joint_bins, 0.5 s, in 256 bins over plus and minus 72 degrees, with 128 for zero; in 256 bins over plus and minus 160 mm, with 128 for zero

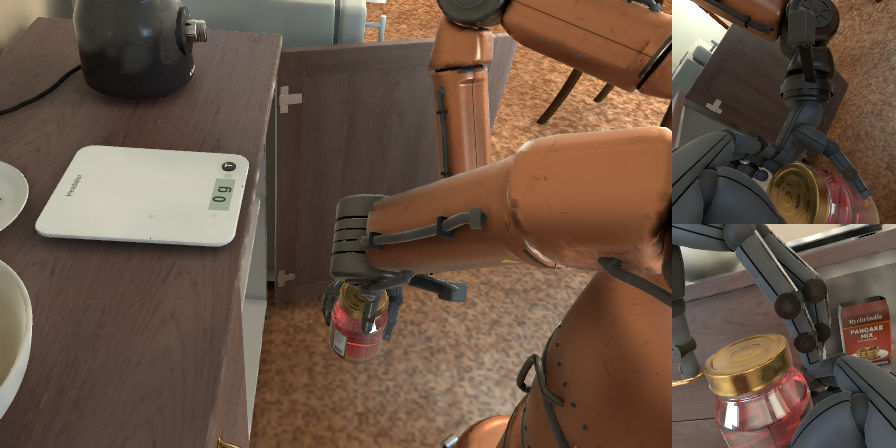R joints 40 63 4 129 -51 -66 39, 420 -144 257, 35 82 -45, 93 -38 3, 61, tips 12 3 104, 17 76 105, 3 76 105, -11 75 102. L joints -13 60 14 95 12 26 -89, 416 -139 317, -1 1 -100, 17 99 0, 76, tips 13 5 104, 18 -84 105, 3 -84 106, -10 -84 102. Torso joints 10. Camera 545 310 845, -13 -73 -67, -99 11 7

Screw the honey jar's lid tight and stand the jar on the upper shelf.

129 133 127 124 126 127 128 144 128 128 128 128 128 128 128 128 128 128 128 128 127 125 128 128 128 130 130 242 128 128 128 128 128 128 128 128 128 128 128 128 128
